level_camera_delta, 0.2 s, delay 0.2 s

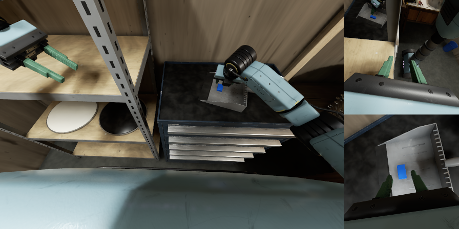R 257 402 459, 18 85 49, 95 -1 -32, 50. L -292 204 277, 75 64 -16, -21 0 -98, 46. Camera 1339, 0 83 55, 100 0 0

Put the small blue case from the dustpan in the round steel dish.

R501518510500504500500
